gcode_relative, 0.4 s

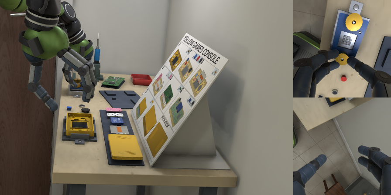R 455 -121 189, 44 10 -89, 90 -3 44, 59, tips 0 -38 145, 12 38 147, -12 38 147. L 237 560 44, -1 -2 -100, 86 50 -2, 13, tips 0 17 144, 12 -14 145, -12 -11 146. Base. Camera 761 -967 443, -17 95 -26, 97 20 9

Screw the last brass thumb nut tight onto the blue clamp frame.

T1 G91 G1 X-0.1 Y-0.3 Z0.0 A0.0 B0.0 C0.0 S59.4
T2 G91 G1 X0.1 Y2.0 Z2.6 A0.0 B0.0 C0.0 S12.5
T2 M100 (thumb) 0.0 18.2 6.5
T2 M100 (index) 0.0 -11.0 4.5
T2 M100 (middle) 0.0 -10.9 4.7
